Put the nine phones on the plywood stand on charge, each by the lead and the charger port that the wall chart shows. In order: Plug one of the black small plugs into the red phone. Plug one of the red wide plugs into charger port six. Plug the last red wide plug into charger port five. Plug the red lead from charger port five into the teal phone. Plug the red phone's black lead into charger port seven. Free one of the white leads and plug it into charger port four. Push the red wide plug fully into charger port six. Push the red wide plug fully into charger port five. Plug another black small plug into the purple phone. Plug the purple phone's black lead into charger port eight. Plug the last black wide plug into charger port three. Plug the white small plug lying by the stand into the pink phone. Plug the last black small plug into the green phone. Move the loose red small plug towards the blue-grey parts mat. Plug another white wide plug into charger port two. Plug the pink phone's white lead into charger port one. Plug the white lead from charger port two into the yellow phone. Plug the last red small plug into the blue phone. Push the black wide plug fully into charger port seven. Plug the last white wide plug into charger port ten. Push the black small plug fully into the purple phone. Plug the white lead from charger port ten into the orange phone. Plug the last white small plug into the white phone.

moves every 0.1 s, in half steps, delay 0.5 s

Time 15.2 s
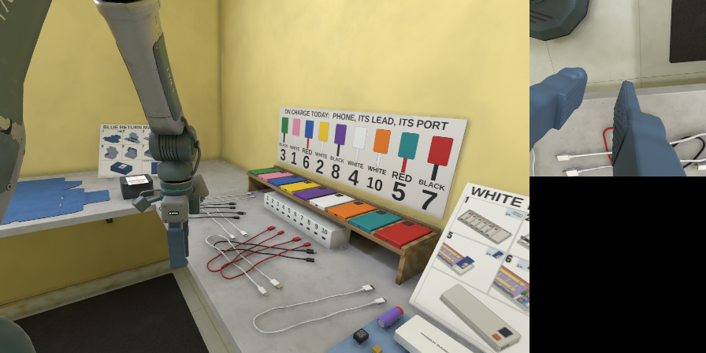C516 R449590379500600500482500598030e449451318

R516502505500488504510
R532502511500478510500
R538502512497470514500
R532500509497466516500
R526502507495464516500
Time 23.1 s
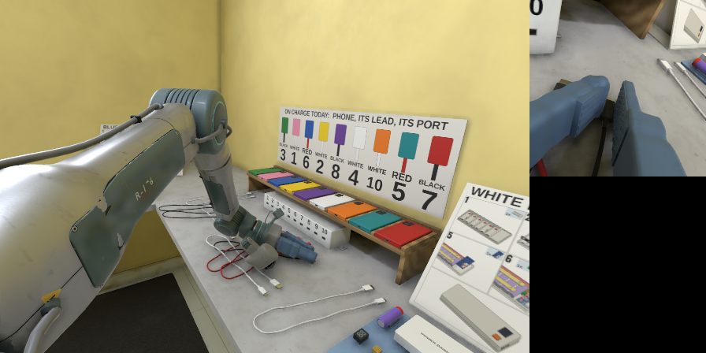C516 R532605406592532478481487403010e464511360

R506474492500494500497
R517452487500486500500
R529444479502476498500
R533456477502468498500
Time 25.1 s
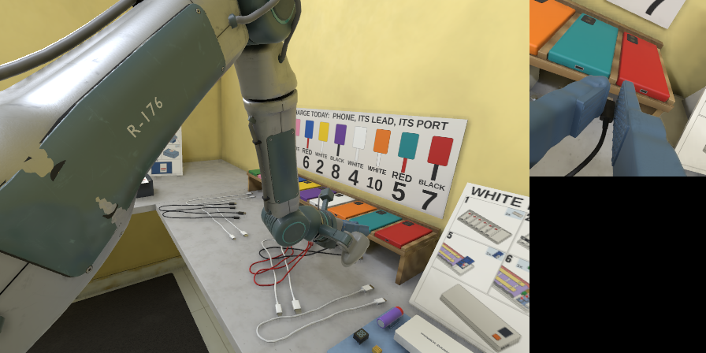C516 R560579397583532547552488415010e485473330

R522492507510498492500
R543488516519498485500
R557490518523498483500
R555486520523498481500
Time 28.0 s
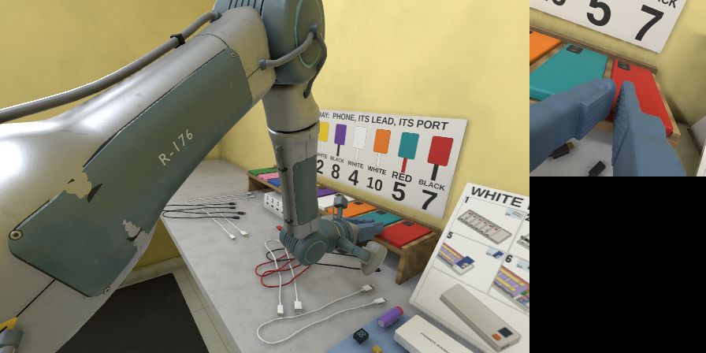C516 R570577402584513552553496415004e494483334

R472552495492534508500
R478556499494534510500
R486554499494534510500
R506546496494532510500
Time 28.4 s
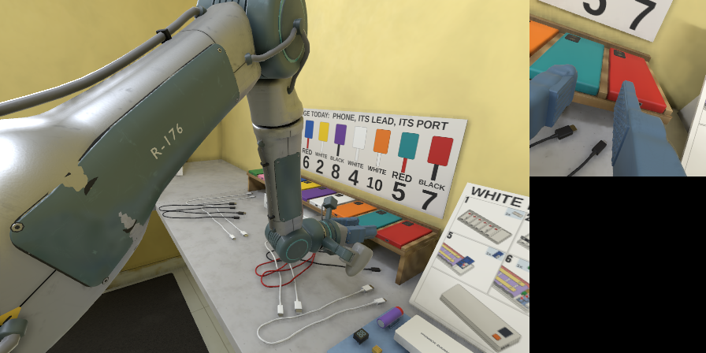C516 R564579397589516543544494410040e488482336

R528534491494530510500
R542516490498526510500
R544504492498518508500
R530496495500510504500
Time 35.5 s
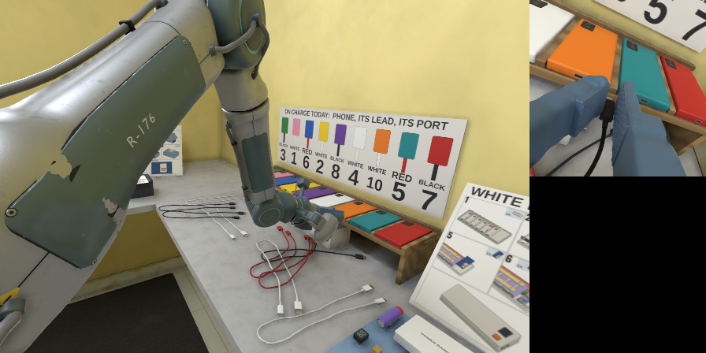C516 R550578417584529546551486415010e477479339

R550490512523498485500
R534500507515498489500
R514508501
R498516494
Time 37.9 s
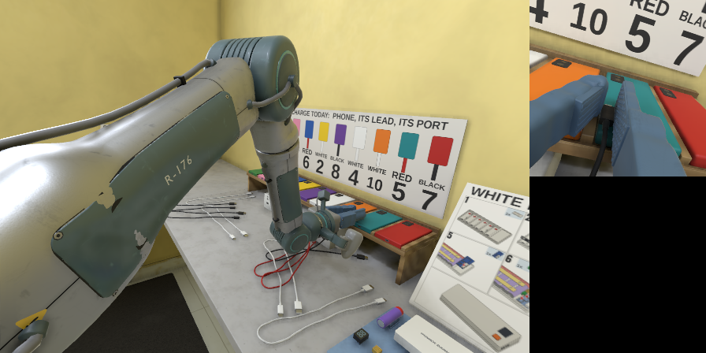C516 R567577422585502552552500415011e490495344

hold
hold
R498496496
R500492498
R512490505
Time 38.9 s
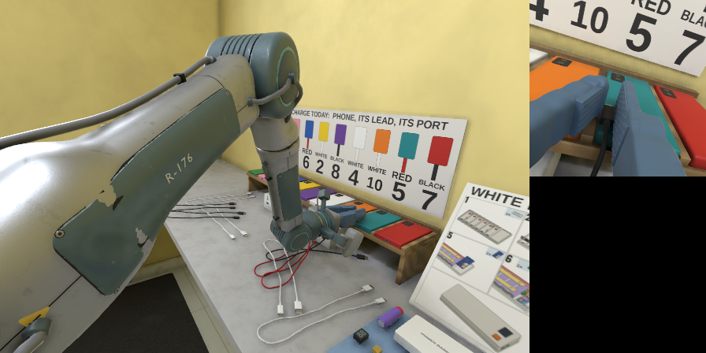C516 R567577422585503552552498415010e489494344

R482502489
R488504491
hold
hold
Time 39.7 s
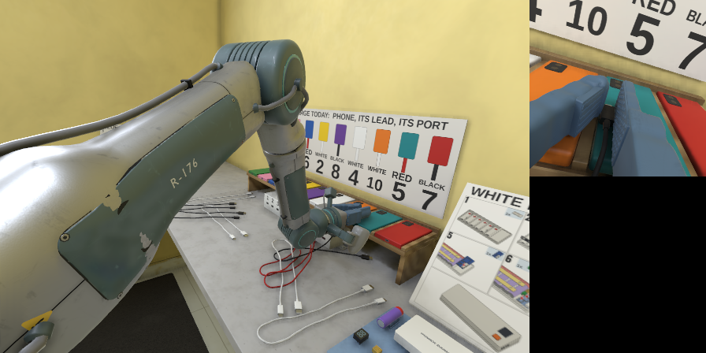C516 R572577425585503552552499415010e492496344

R498496496
R490496492
R483496487
R482496489
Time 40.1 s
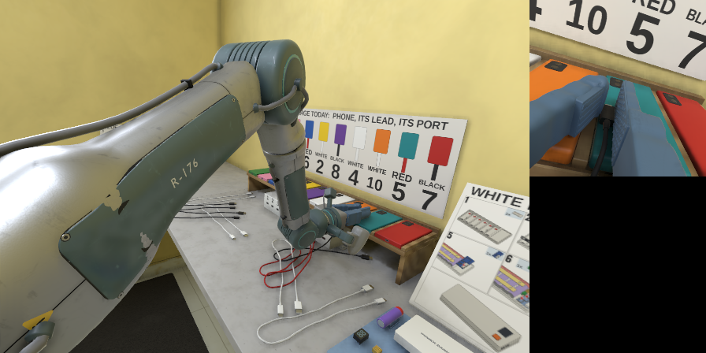C516 R572577425585503552552498415010e491496344

R492498496
hold
hold
R498498498500500500493
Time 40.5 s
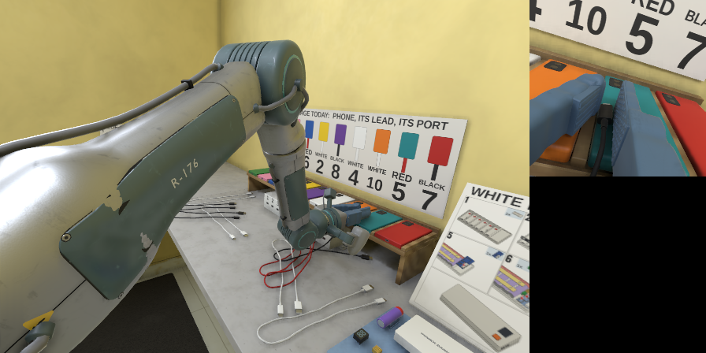C516 R571577425585503552552498415013e491496344

hold
hold
hold
R498498498
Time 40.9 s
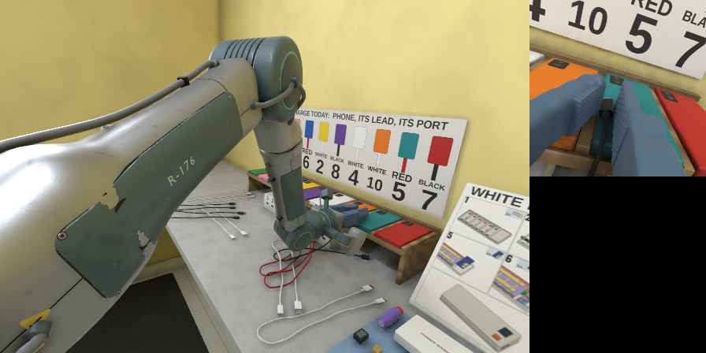C516 R569577423585503552552498415013e491495344

hold
hold
R500494496
R500490494
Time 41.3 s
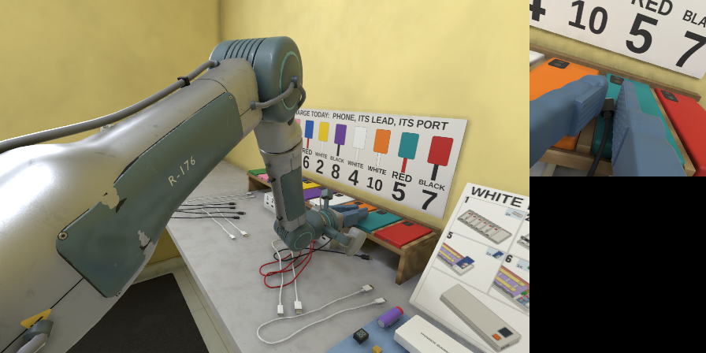C516 R569577424585503552552498415011e491495344

R500492494
R500496496502500500508
hold
R498498498
R498500498
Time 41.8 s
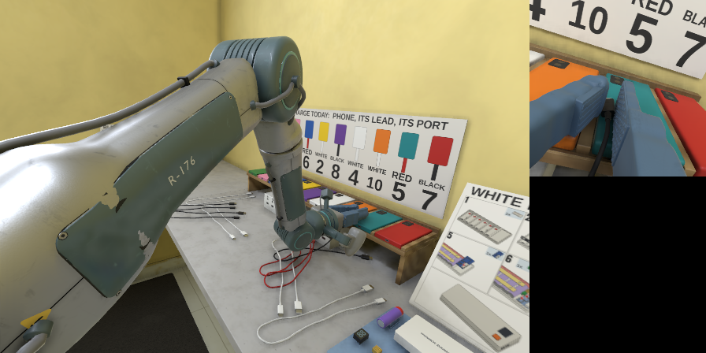C516 R569577423585503552552498415010e491495344

R498502498
R498504498
R498506498
hold
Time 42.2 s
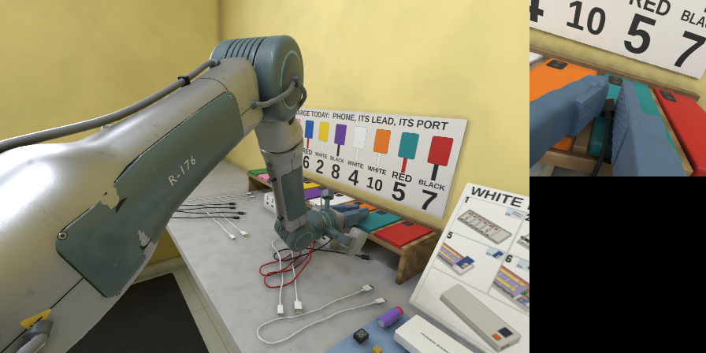C516 R570577423585503552552499415011e491495344

hold
R498500498
R500496496498500502510
R498494496498500500503
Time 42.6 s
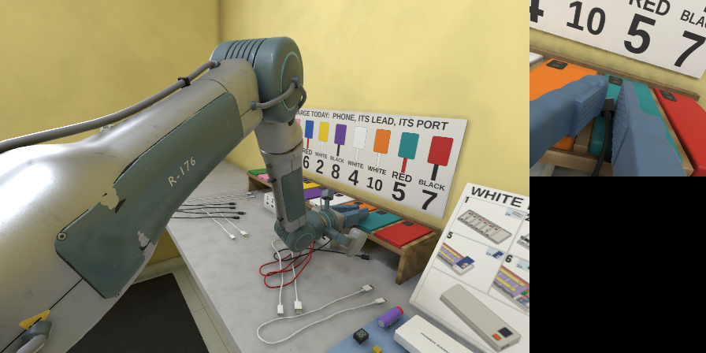C516 R569577423585502552552499415011e491495344

hold
R498494498
hold
hold
hold
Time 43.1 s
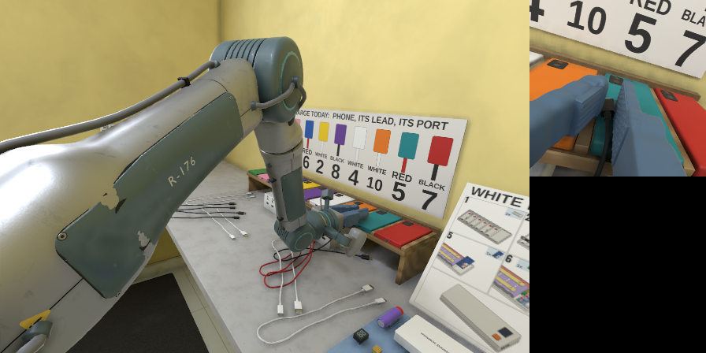C516 R569577423585503552552499415011e491495344

hold
R500496496
hold
hold
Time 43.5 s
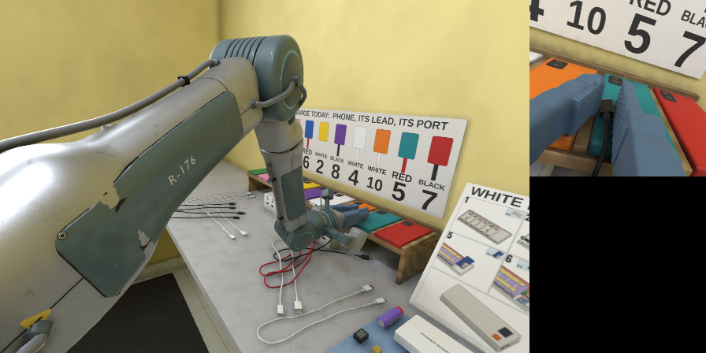C516 R569577423585503552552498415014e491495344

hold
R498494500490500500500
R498494500480500497500
R498492502474500497500
R496496502474500497500
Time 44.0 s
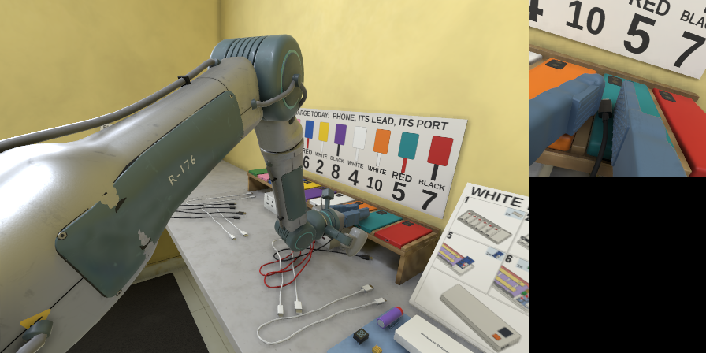C516 R570577423585503552552498415014e491495344

R496494502474498497500
R498496500476498497500
R498496500484500499500
hold
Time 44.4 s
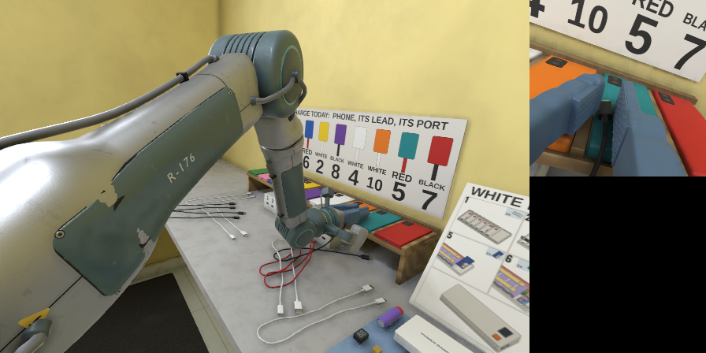C516 R570576423585506552552492415014e490493343

R498500498
hold
hold
R498500496510500500500
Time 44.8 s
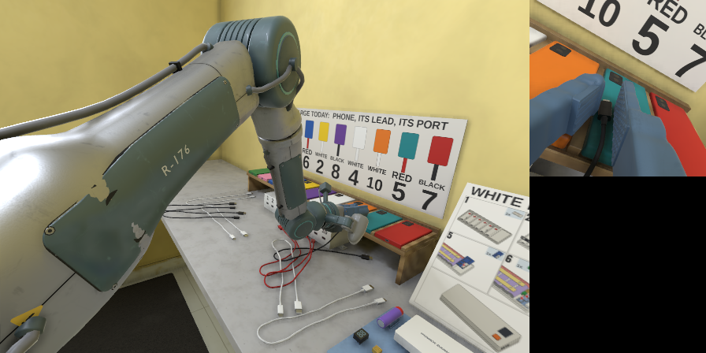C516 R569576424585513551552475419014e489490342

R498500496520500501500
R500500494526500503500
R500498494528500503500
R500496494528502503500
R498496494524502503500
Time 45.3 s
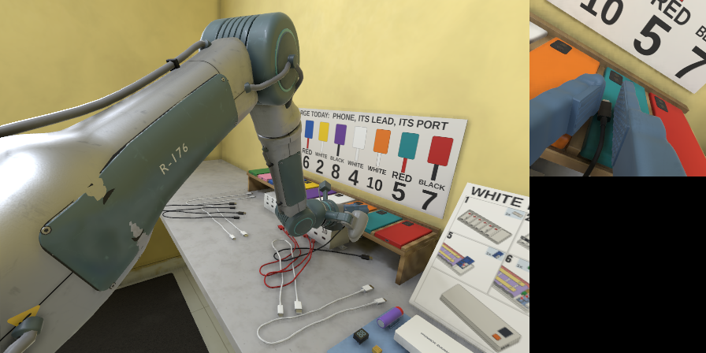C516 R569576424585514550552473419014e489490342

R498498496514500501500
R498500496506500500500
hold
hold
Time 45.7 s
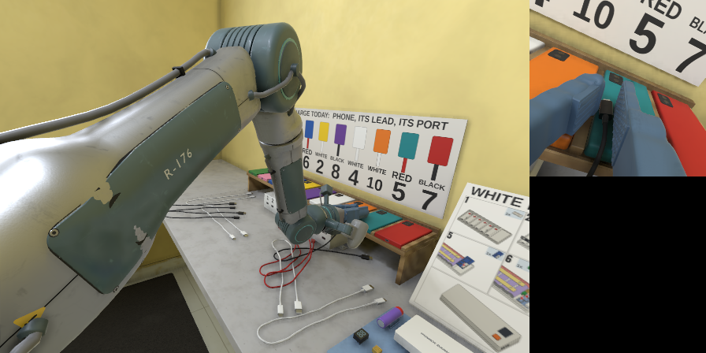C516 R570576423585508552552488416014e490492343

R498496498500500500492
hold
hold
hold
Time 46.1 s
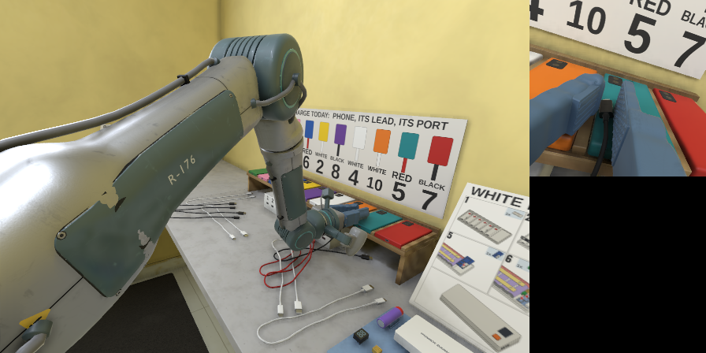C516 R570577423585503552552498415014e491495344

hold
R500492498
R498486502
R487484521
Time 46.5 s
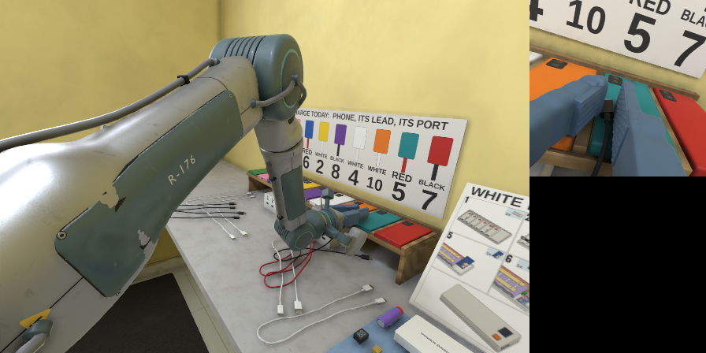C516 R569577423585503552552499415010e491495344

R472490545
R465496559
R467498559
R467502559
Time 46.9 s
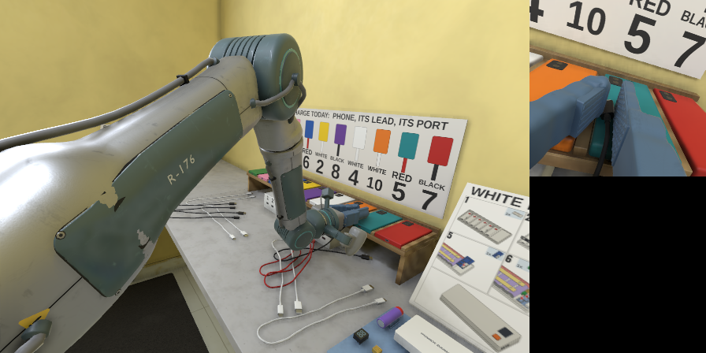C516 R569576423585503552552499415009e491494344

R474498545
R485494521
hold
hold
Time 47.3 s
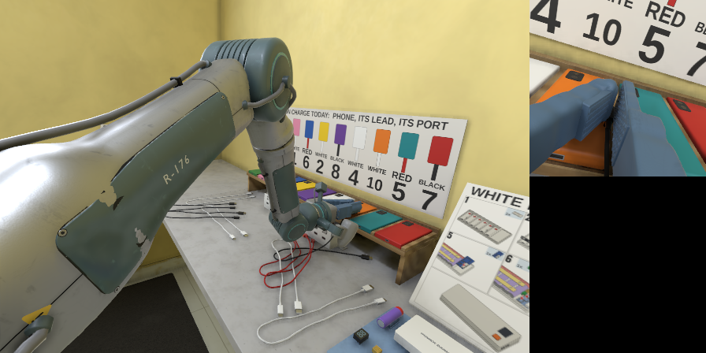C516 R565574431586503552552499414002e487496346

hold
hold
hold
hold
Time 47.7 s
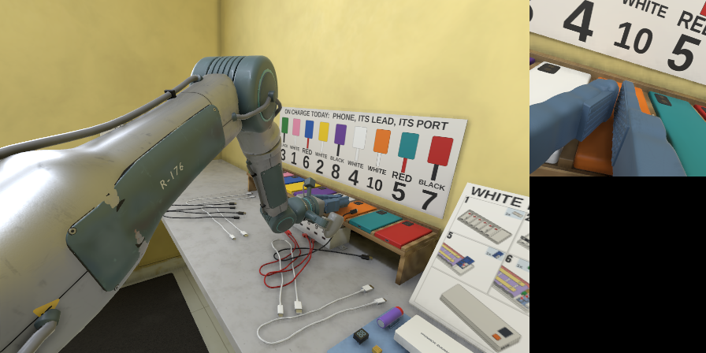C516 R560575440586503552552499414002e483500350

hold
hold
hold
hold
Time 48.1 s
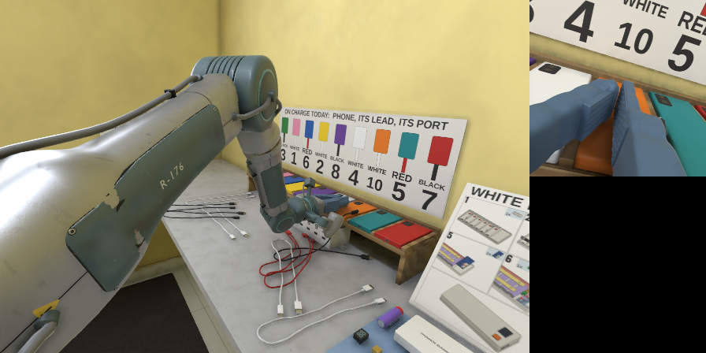C516 R560575440585504552552499415002e483500350

hold
hold
hold
hold
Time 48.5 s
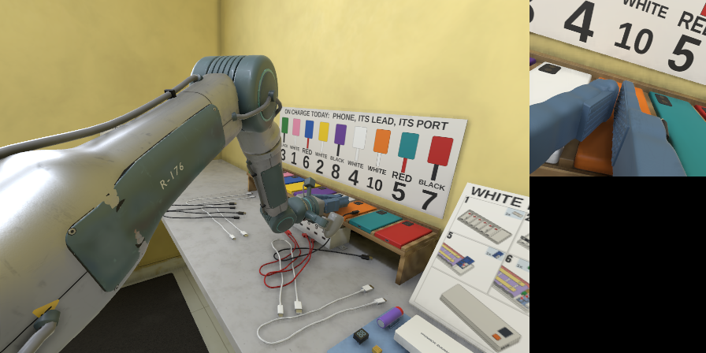C516 R560575440585504552552499415002e483500350

hold
hold
hold
hold
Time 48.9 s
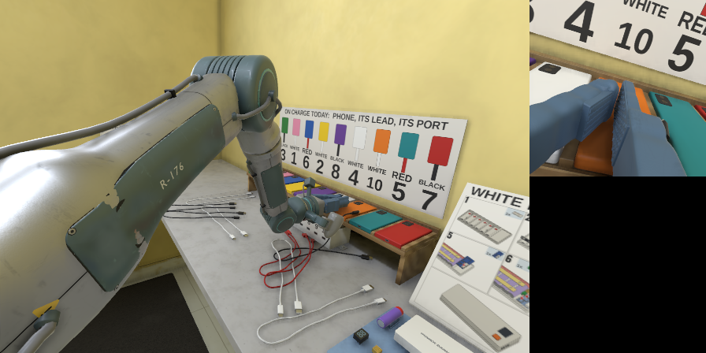C516 R560575440585504552552499415002e483500350

hold
R498488498500500500510
R500482492500500500520
R511484468504500504500
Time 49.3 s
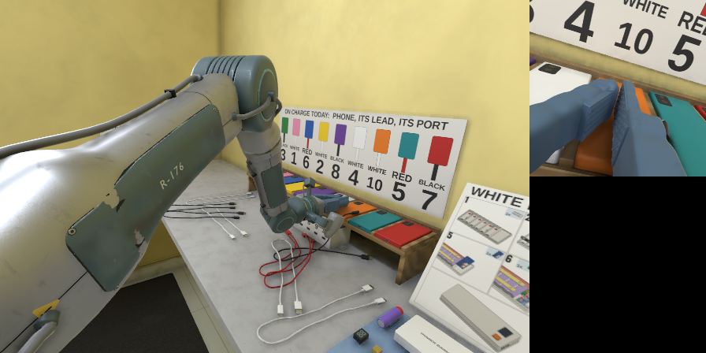C516 R560575440585504552552499415002e483500350

R525492439506500510500
R531494423507500512500
R529496425505500512500
R516498453
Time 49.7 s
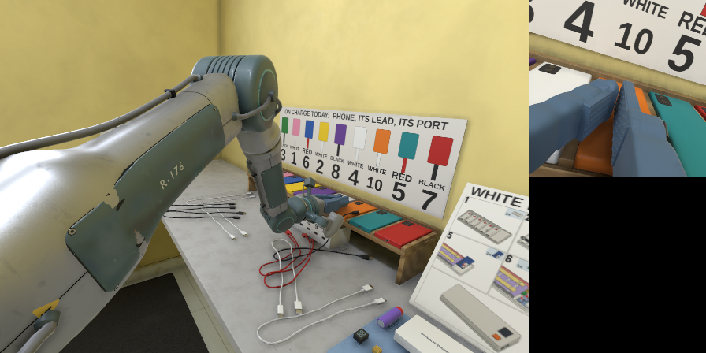C516 R560575440585504552552499415002e483499350

R505496482502500502500
hold
hold
hold
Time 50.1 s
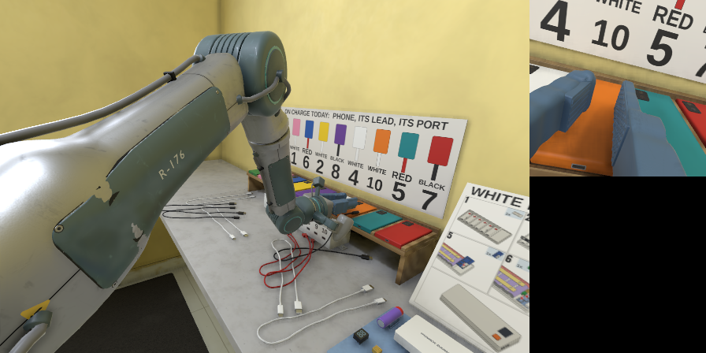C516 R565573430585507552552505415022e486492345

hold
R500496498
hold
R500496496
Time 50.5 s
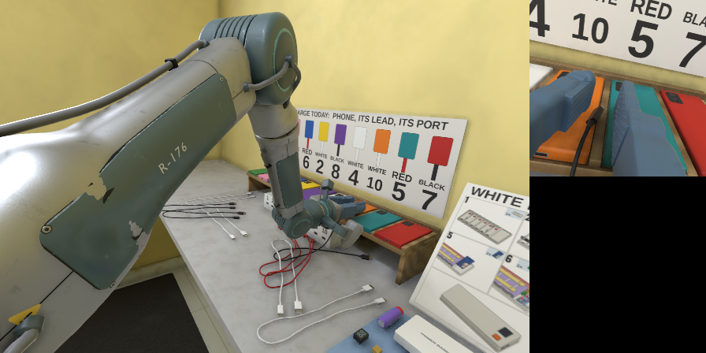C516 R567573425585508553552507415022e488490342

hold
hold
hold
R502498502492508502497
R504500506482514503500
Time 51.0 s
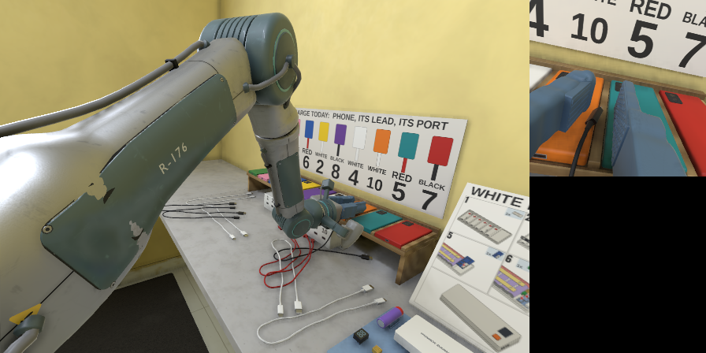C516 R567573425585508552552507415022e488490342

R502500510480518505500
R502502508480518507500
R502502508480518507500
R502502506480518505500
R500506504486510503500
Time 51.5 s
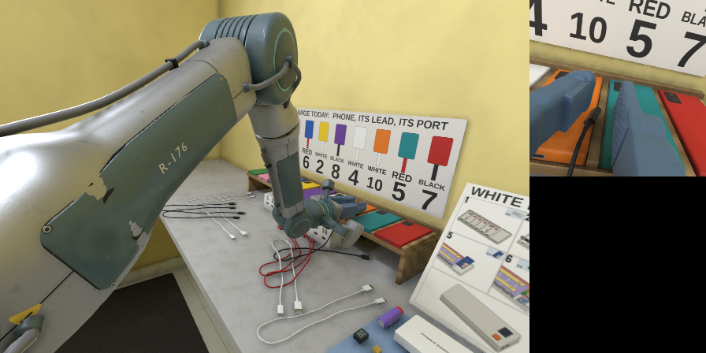C516 R568573425586510551550506414022e488490342

R498510500
R500508496
R498506496
R498504498
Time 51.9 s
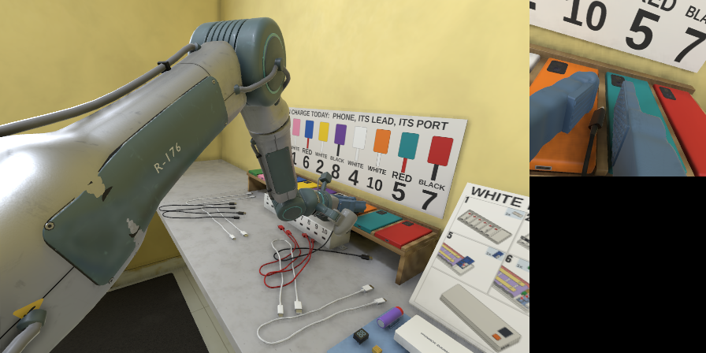C516 R569574427591520537539494408019e484490344

R498504498
hold
hold
R498504500500500500490
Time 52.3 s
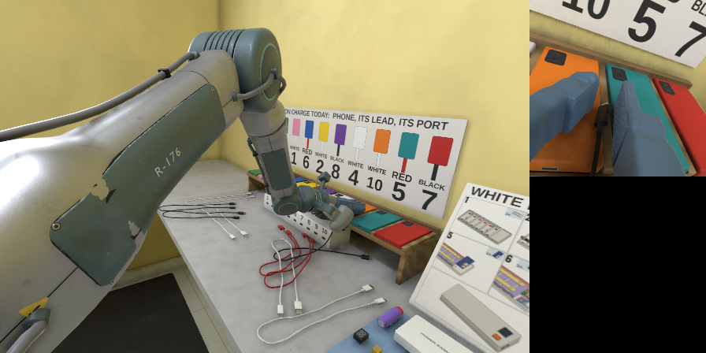C516 R569576428592524532535489407019e484493346

hold
hold
hold
hold
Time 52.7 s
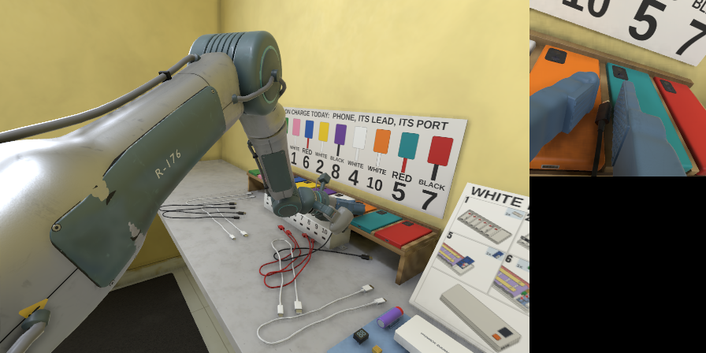C516 R569577428592523532535489407019e484493346

hold
R498500496500500500496
hold
hold
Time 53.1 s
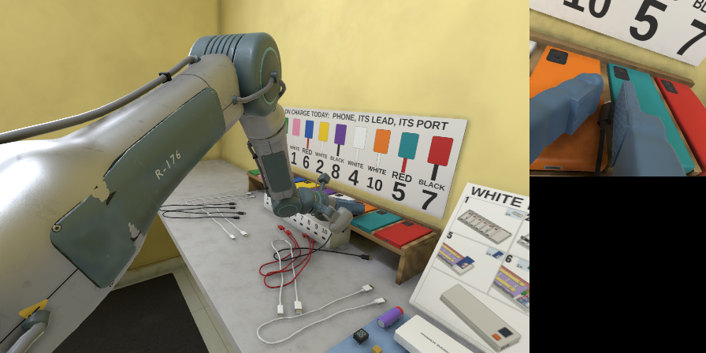C516 R569577429592523532535490407009e484494347

hold
R498500494
R498494494
R498490494
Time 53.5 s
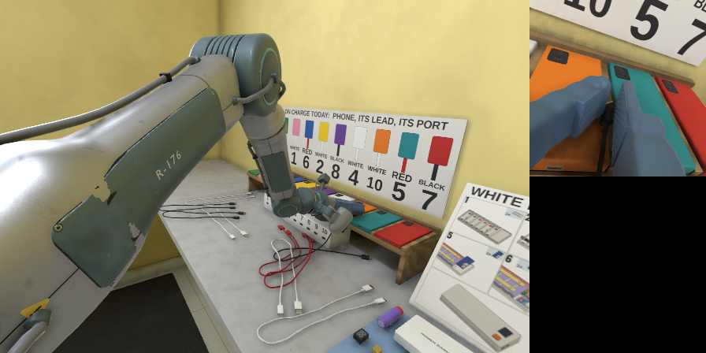C516 R569577429592523532535490407008e484494347

hold
hold
hold
hold
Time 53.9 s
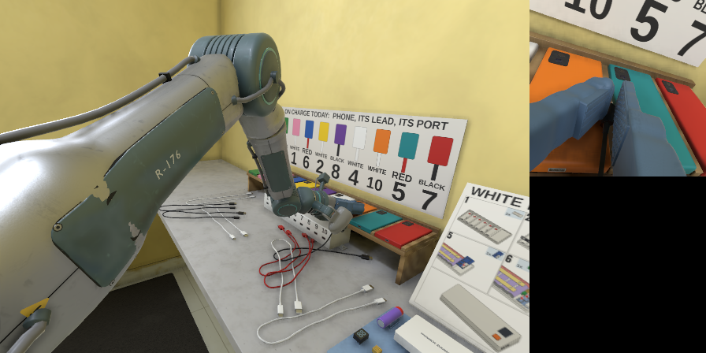C516 R568577429592523532535490407006e484494347

hold
R469494475498502500500
R438494449496506502500
R419494430496510502500
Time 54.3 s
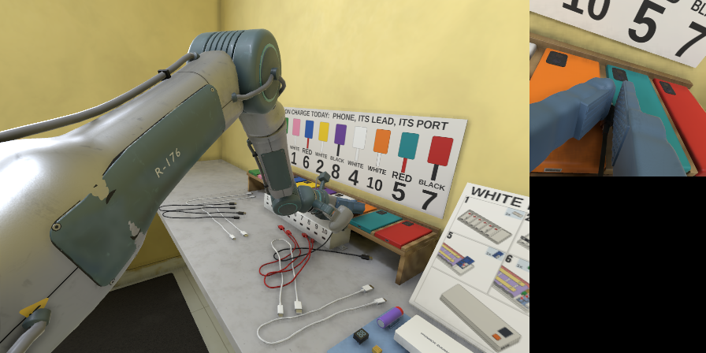C516 R569576428592523532535490407005e483493346

R423506423494514502500
R448530416494516502500
R476550411494516504500
R506568414492516504500
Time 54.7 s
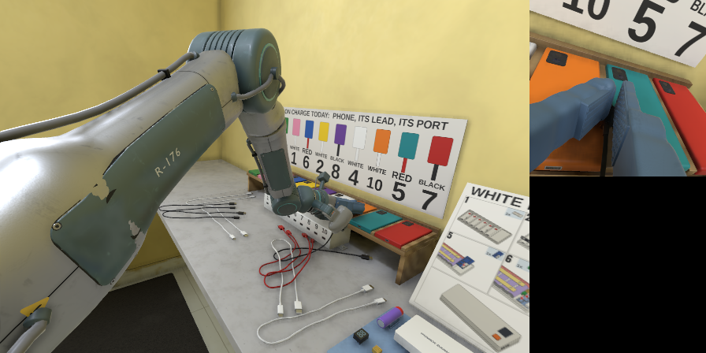C516 R567576427592524531535489407004e482492346

R523574421492516504500
R543580442492516504500
R558574462494516502500
R569562485494514502500
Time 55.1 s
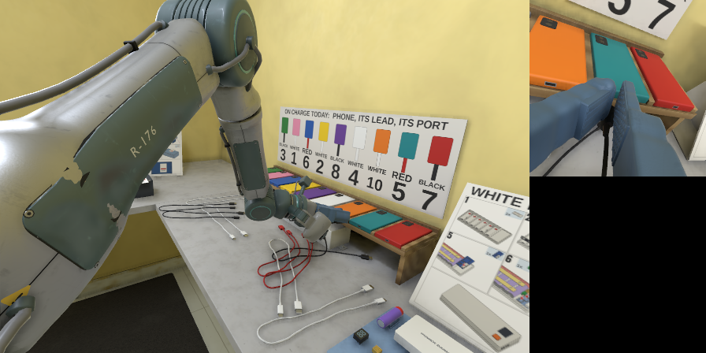C516 R552578412594526523527486405004e475484344

R572544501496512504500
R564524507498508504500
R550512504498504502500
R528508499
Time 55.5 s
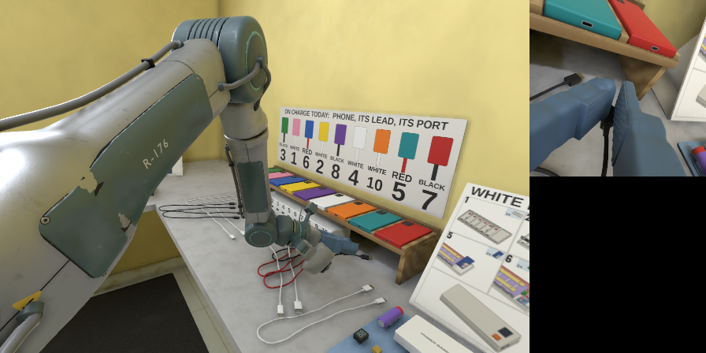C516 R557593396595529512518481403004e480491346

hold
R504508498500500500500
hold
R502506498500500500516
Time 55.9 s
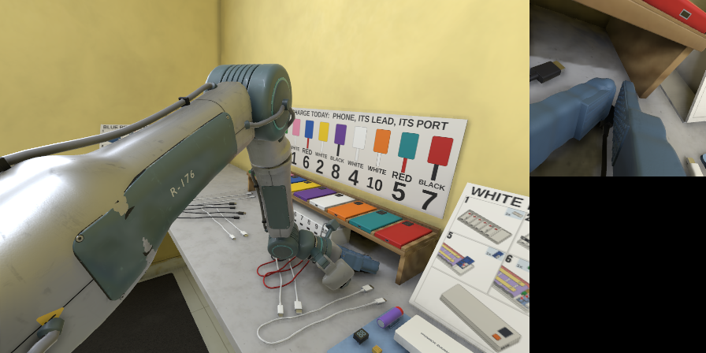C516 R571604396595531502509478403004e489503349

R502502496
R502498494
R502492494
R494490496502500500519
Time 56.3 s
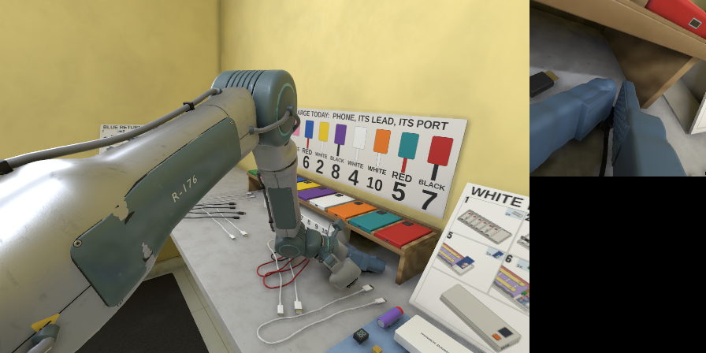C516 R574604396595531501509478403004e490505349

R465472486510500500500
R437460483518500501500
R444464488516500501500
hold
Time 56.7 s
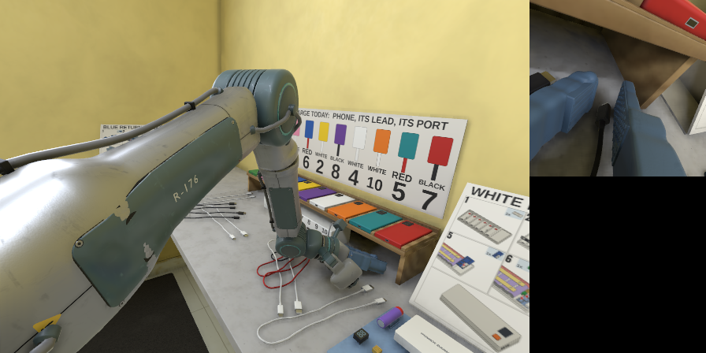C516 R575604396595531501508478403021e491504348

R498496496
hold
hold
R496494498
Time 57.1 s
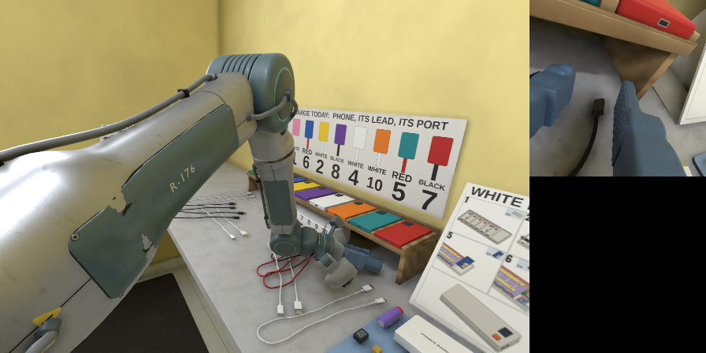C516 R569600394595531503509484402040e487498347

hold
hold
hold
hold
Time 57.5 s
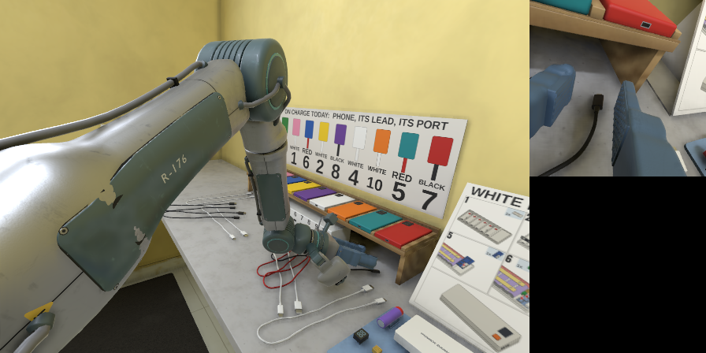C516 R566598393595532504508487401040e486495346

hold
hold
hold
R526510505500496500476
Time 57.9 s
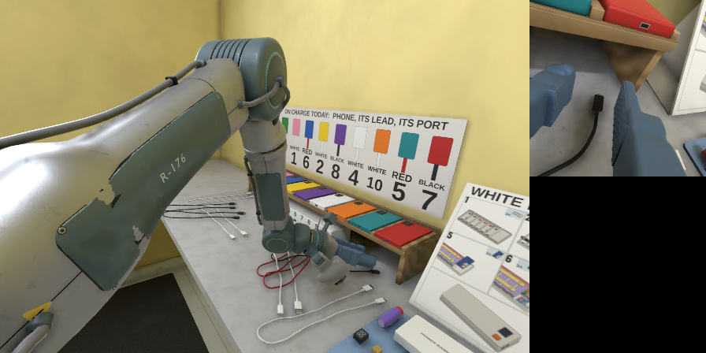C516 R566598393595532504508487401040e486495346

R548524512500494500500
R542528508
R514520503
R498512498500498500500
